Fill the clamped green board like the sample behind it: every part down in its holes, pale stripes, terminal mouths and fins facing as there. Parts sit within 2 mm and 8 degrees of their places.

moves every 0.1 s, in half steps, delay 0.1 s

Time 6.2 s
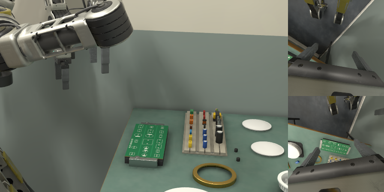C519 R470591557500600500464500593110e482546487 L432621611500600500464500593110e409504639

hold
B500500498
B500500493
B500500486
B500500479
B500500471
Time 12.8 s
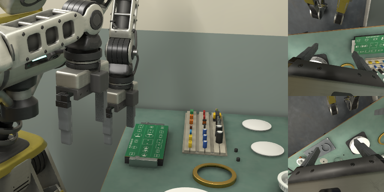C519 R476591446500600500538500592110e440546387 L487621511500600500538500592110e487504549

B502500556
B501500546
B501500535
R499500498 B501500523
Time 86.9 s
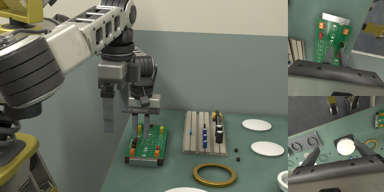C519 R488591458500600500520500598110e460546392 L505642553500600500401500513017e479588621

L595500567
L596500568
L596500568
L591502562
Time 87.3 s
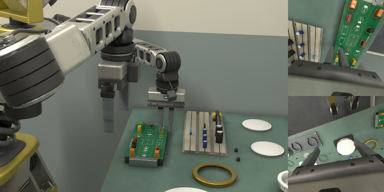C519 R488591458500600500520500598110e460546392 L525642567500600500401500513017e478585622

L580508554
L561512543
L538516525
L517516512
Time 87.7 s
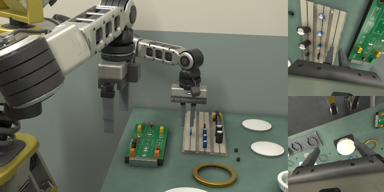C519 R488591458500600500520500598110e460546392 L541644578500600500401500513017e482587619

hold
hold
L500500500
hold
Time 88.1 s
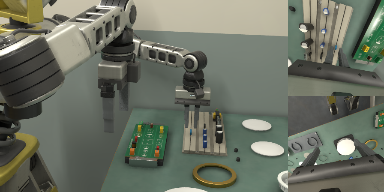C519 R488591458500600500520500598110e460546392 L542646579500600500401500513017e482588619

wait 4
L501504499
L501510499
L500520497
L500524500
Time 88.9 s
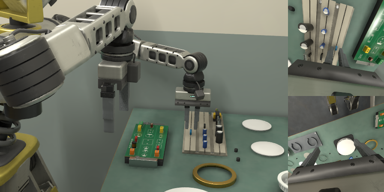C519 R488591458500600500520500598110e460546392 L542648578500600500401500513017e482588618

L500520500
L500514500
hold
hold
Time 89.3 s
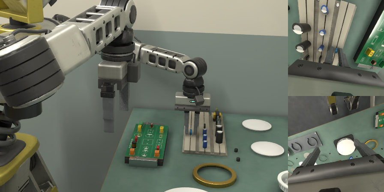C519 R488591458500600500520500598110e460546392 L542651578500600500401500513017e482589618

L500500500500500500483
hold
hold
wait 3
L500488500
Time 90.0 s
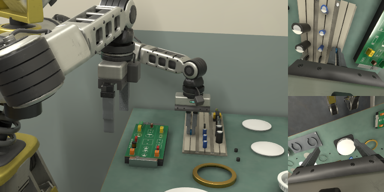C519 R488591458500600500520500598110e460546392 L542651578500600500401500513005e482589618

L496476501
L482462504
L466458508
L442470515
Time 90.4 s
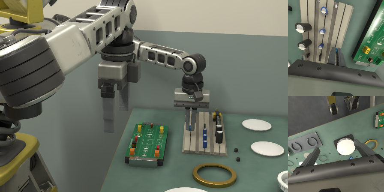C519 R488591458500600500520500598110e460546392 L539645579501600500401501513005e479586621

L422490520
L419504520
L430512517
L453518512
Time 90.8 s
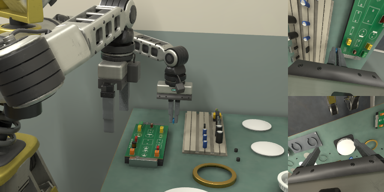C519 R488591458500600500520500598110e460546392 L524643583501600500401501513005e467576629

L476516507
L491510503
hold
L500500500
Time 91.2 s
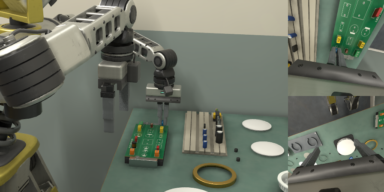C519 R488591458500600500520500598110e460546392 L519646584500600500401500513005e465574630

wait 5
L500502500
L500506500
L500510500
L500512500
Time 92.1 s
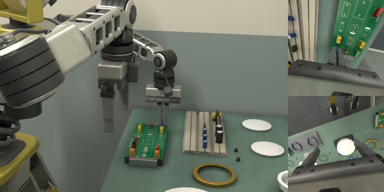C519 R488591458500600500520500598110e460546392 L519647584500600500401500513005e465575630

L500510500
hold
hold
L500502500500500500510
